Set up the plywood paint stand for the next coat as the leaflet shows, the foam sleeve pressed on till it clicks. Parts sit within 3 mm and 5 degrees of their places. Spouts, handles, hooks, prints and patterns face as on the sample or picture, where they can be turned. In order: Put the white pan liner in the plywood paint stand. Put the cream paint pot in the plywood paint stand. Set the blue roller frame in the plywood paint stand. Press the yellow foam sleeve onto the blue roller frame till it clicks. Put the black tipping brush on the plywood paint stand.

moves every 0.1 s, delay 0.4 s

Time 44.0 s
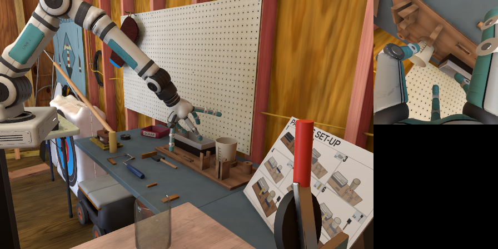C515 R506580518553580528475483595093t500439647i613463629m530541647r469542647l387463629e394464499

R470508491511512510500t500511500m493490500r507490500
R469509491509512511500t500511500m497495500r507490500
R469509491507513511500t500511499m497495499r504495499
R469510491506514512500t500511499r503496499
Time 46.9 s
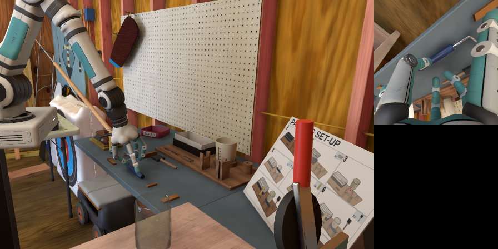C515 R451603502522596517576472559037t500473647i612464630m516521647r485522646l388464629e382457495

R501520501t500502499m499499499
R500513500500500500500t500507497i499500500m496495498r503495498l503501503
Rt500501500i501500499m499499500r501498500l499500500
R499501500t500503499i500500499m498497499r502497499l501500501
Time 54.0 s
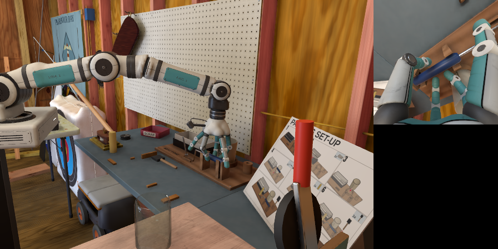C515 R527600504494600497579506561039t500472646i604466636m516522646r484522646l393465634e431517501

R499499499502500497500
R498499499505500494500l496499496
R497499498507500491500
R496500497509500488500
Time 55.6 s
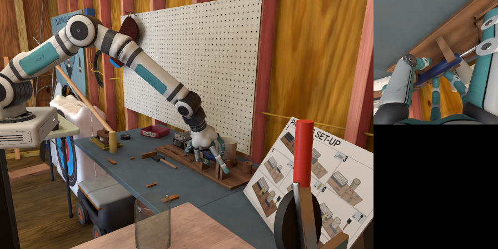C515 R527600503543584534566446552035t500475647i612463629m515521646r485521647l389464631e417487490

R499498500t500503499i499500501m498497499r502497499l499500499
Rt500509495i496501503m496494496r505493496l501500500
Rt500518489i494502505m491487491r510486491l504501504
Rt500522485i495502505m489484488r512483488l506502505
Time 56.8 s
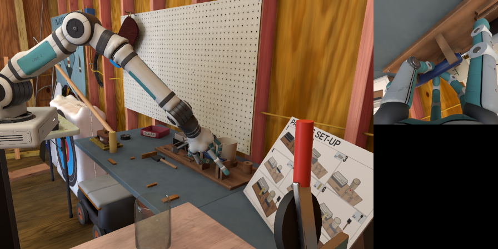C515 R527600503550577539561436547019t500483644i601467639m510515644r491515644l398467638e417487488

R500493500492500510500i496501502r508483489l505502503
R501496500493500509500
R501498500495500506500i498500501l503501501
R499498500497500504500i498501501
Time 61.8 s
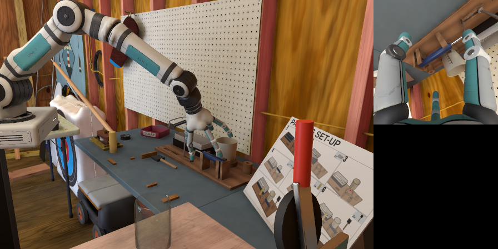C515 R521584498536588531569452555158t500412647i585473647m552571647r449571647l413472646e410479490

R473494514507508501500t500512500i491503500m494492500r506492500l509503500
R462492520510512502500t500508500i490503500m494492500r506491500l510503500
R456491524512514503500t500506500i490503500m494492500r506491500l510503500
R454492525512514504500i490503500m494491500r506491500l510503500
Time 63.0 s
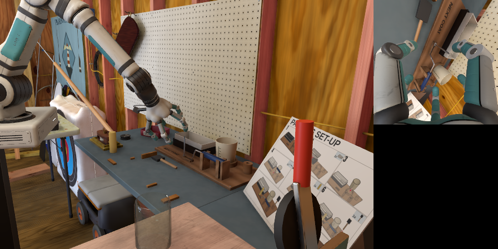C515 R481577521541580545589454501108t500433647i559481647m535549647r465548647l441481647e382457496

R460500521507510515500t500509500i489503500m493490500r507490500l511504500
R462501520506509516500t500509500i489503500m497495500r503495500l511504500
R463502519505509517500t500511500i494502500m497496500r503495500l506502500
R465503519504508517500t500511500i495502500m498498500l505501500
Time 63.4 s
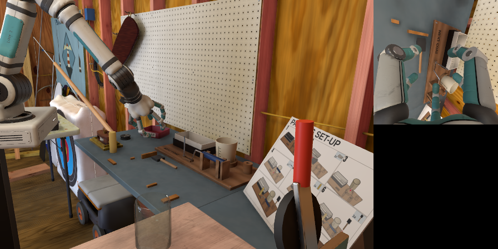C515 R463576531534580549594473480083t500444647i546485647m527537647r473537647l454485647e371453498

R466503518503508517500i498501500m499499500r501499500l502500500
R467503518502508517500t500506498i489504497m494491497r507492497l511503497
R467503518502508518500t500502500i499500500m500499500r501500500l501500500
R467503517502508518500t500501500i500500499m500499500r500499500l500501500
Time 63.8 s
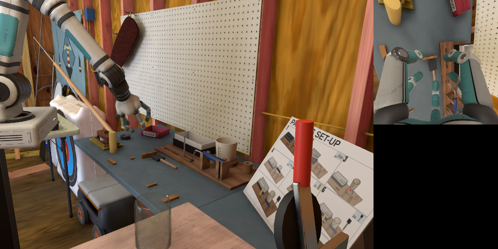C515 R446578540521583551594498465065t500456647i537488647m523531647r477531647l463488647e364451500

R467504517501508518500t500502501i504499501m502503501r497503501l496499501
R467505518500508518500
R471506516500507516500t500502500
R478507511500505512500
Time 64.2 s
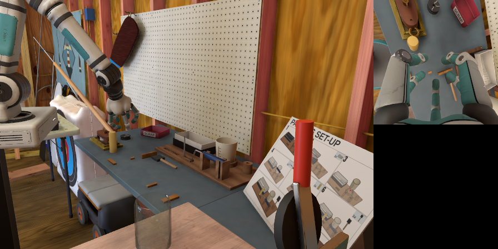C515 R431579548505585552586523454056t500461647i533489646m521528646r480528646l467489646e361451501

R487507506500503507500
R495506502501502503500
R499504499
hold
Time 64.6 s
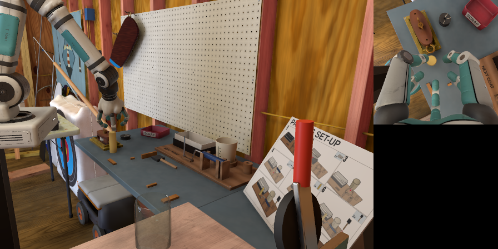C515 R419582555491585551573541445057t500463647i535489647m521529646r478530647l465489647e362451503

hold
R499499499
hold
R500502500
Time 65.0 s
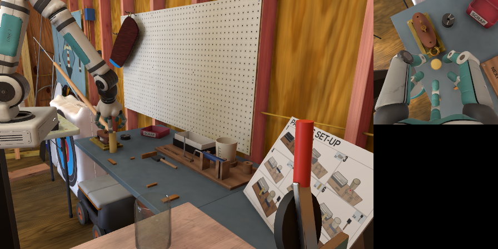C515 R417584556490585552571543444057t500463647i535489647m521529646r478530647l465489647e364451504

R500509502
R499518505
R498528508499499500500
R499530508t500501500i499500500r501500500l501500500
R499523506t500504498i494502498m497496498r503496498l505502498
R499513503t500501500i499500500m500499500r501499500l501500500
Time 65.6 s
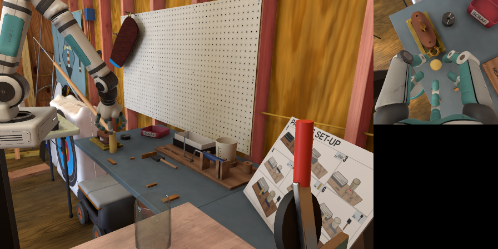C515 R417589557490585552571543444057t500463647i535489647m521529646r478530647l465489647e368453506

Rt500502499i498501499m499498499r501498499l502501499
Rt500504499i495501498m497496498r503495498l505502498
R499499498t500500501i501500501m500501501r500500501l500500501
Rt500502501i499500501m499499501r501498501l502500501
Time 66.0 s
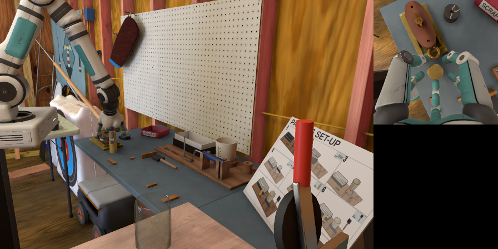C515 R417599561489585551572543445053t500465646i532490646m520527646r480528646l468490646e378456511

Rt500504501i497501502m498497502r502497502l503501502
R499499499t500509500i492503500m495493500r505493500l508502500
Rt500511500i489503500m493491500r507491500l510503500
Rt500504499i496501499m498497499r502497499l503501499
Rt500503498i494502497m497496497r504495497l505502497
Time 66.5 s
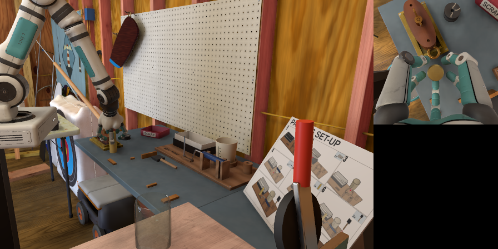C515 R417599560489585551571543444050t500467647i531490646m520527646r481526646l469490646e378457511

Rt500505496i491503494m496494495r506491494l508503495
Rt500507497i489503495m494492496r508490494l510503495
Rm495494497
Rt500505498i491503496
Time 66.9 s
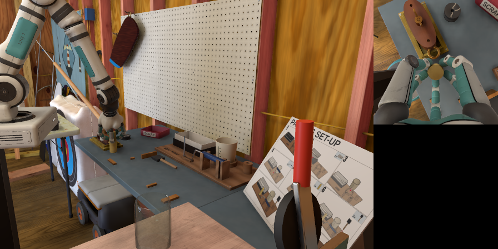C515 R417599560489585551572542444035t500475647i525492647m514520646r484521647l477492646e378457511

Rr506491495
hold
Rt500503499l508503497
R501495498500501500500
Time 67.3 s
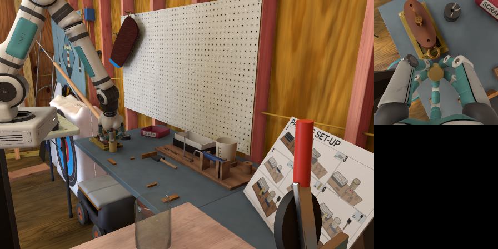C515 R417599561489585551571543444030t500477645i523493645m513518644r486520646l479493645e378457511

R504488497500502500500
R514482495500506500500l508504496
R528479491499512501500
R538478488498516501500l507503496
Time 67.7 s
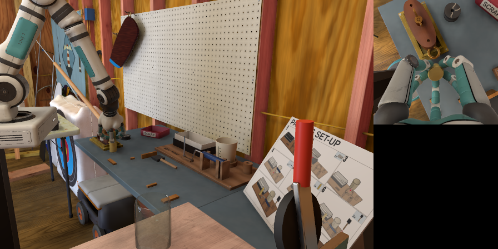C515 R417599560489585551571543444029t500478645i523493645m512517644r486519646l479493645e377456510

R543479488498518501500i491502496
R543480487498518501500m497496498
R543480487498518501500r506491495
R543481488498518500500
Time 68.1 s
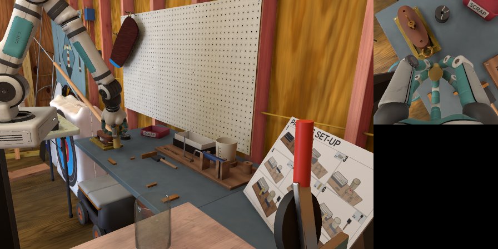C515 R426592558495586551563542435029t500478645i523493645m512516644r486520646l480493645e373454507

R543482488498518500500m497497498
R543482487498518500500
R542483487498518500500
R542484488498518500500
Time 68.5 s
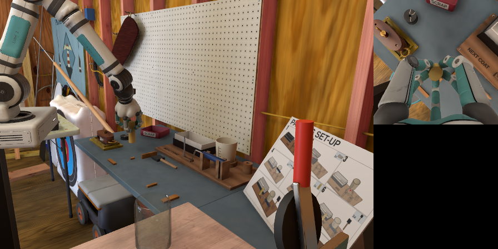C515 R445583553507587548543541419028t500478645i522493645m512516644r486520646l480494644e374454505

R543484488498518500500
R543485488498518500500r506490495
R542485488498519499500
R542486488498519499500
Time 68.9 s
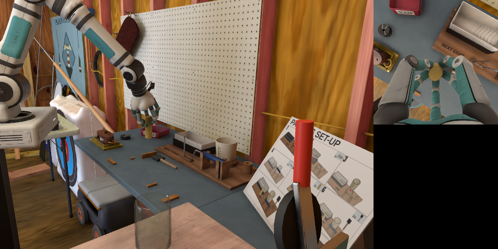C515 R465576548519589542519539410028t500478645i522493645m512516644r486520646l480494644e377455505

R542487488498518499500
R537491489499516499500
R525496492499511499500
R514499495499507500500
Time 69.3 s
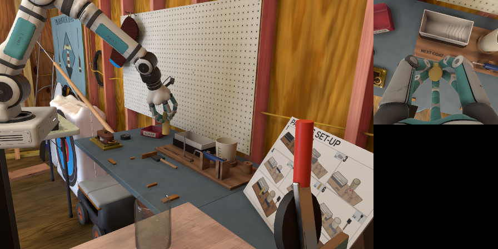C515 R484570542529590533493536407028t500478645i522493645m512516644r486519646l480493644e383458505

R505501497
R500502499
R498501499500500499500
hold
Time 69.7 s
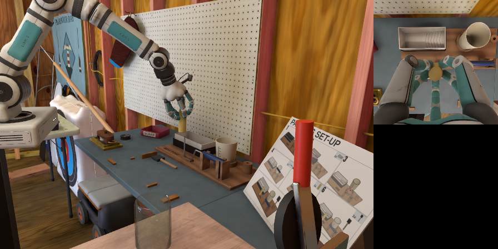C515 R499567539535590524475534409028t500478645i522493645m512516644r486520646l480493644e389461506

Ri491501497
hold
R500500499501500499500
R499502498502500498500i491502496r507490494
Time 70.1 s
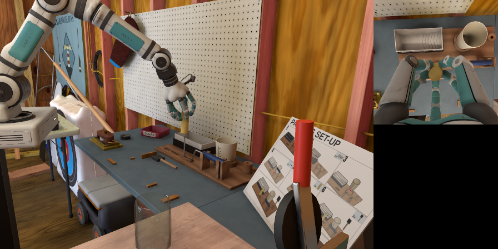C515 R499568538536590523474534410028t500478645i522493645m512516644r485519646l480493644e389462507

R499505498501500498500m496497497
R499506498
R499508499
R499510499m497497498
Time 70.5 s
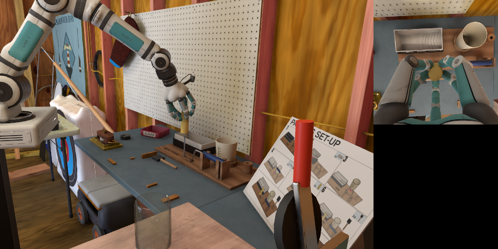C515 R500568538537590524474535410028t500478645i522493646m512516644r486519646l480493644e389462506

R499511499
R499509499
R499506499
hold
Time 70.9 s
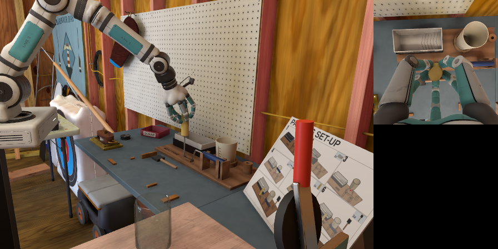C515 R499572538538589525474536410028t500478645i522493645m511516643r486519646l480493644e391462507

Rr506490494
Rt500502499
R499499499
R499501499
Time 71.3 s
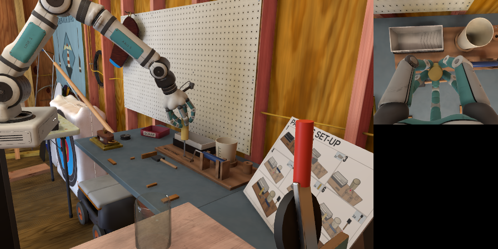C515 R499576538538589525474536410028t500478645i522493645m512516644r486519646l480493644e392463507

R499506499501500499500t500503499i492502497
R499513499
R498520498501500500500
R499524498501500500500
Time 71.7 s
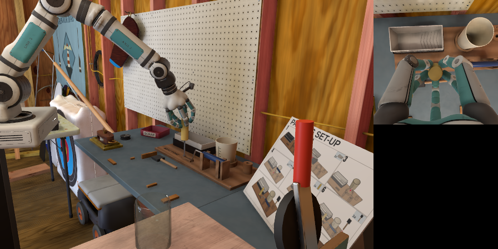C515 R499576538538589525474536410029t500477645i522493645m512516644r486519645l480493644e392463507

R499526499501500499500
R499523499501500499500t500505498
R498518499
R498513499
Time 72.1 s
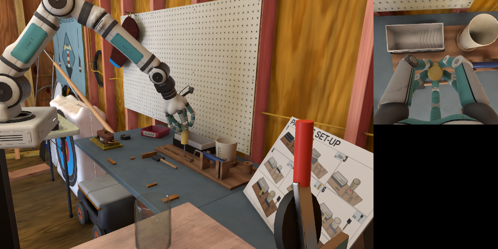C515 R499583538538589526474537411030t500476646i523492646m512516644r485519645l480493645e396466507

R499509499r506490495
R499507499
R499509499
R499510499
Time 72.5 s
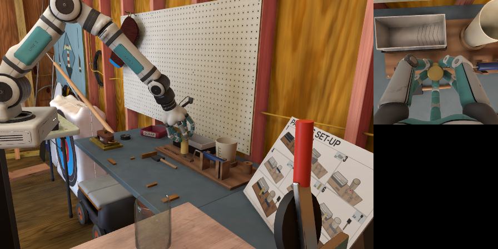C515 R499592538539588526475538411030t500476646i523492646m513517644r485519645l479493645e400469508

R499510499t500507497i490505495r506493496
hold
hold
R499507500
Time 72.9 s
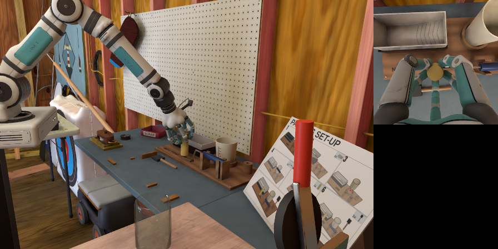C515 R499594538540588527475538411030t500475646i523491646m513516644r486518645l480491644e401470508

R499504500
R499500500
R499496499
R499493499t500506497i490503495m496495497r507492495l508504496
R499492499
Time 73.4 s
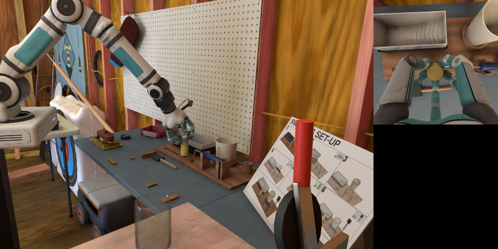C515 R499594538540588527475538411030t500475646i523491646m513516644r486518645l480491644e401470508

hold
hold
Ri490502496m496493496r507490494l508502496
hold
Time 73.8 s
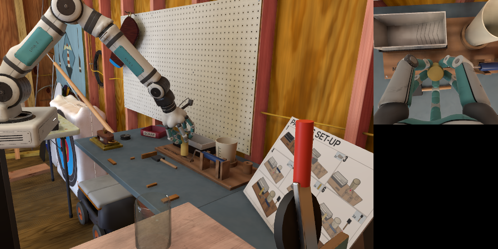C515 R499592538539588526475538411031t500476645i523493645m513518644r486520646l479493645e399469508

hold
R500500500499500499500
R500502500498500499500
R499503500498499499500
R499503500t500504498i492502496m497495497r506493496l506503497
Rt500501500i497501499m499498499r502498499l502501499
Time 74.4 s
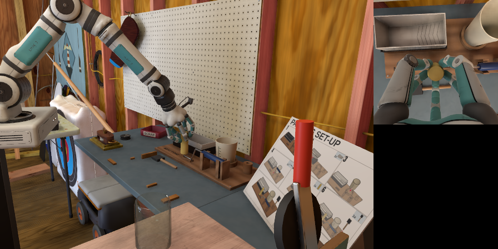C515 R499591538539588526475538411030t500476645i523492646m513517644r486519645l479492644e399469508

Rt500499500i501500500m500501500r499500500l499500500
Rr499501500
Ri501500500m501501500
Rt500499500r500501500l499500500
